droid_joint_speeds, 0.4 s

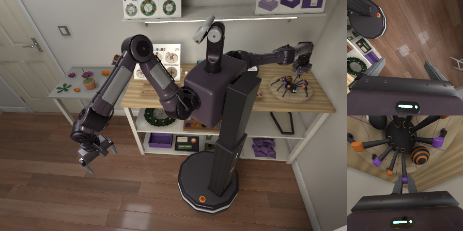R joints 88 135 -110 44 -50 11 105, -193 -847 112, -6 -42 -91, 99 -14 0, 13. L joints 156 8 94 112 40 51 127, 191 587 320, 0 0 -100, 0 100 0, 110. Torso joints 730. Base. Camera -348 648 1031, 49 -46 -74, -74 -67 -7

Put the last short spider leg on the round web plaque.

[0.09, 0.03, -0.05, 0.02, 0.07, -0.05, -0.01, 1.00, 0.00, 0.00, 0.00, 0.00, 0.00, 0.00, 0.00, 0.00, 0.000, 0.000, 0.000, 0.000]
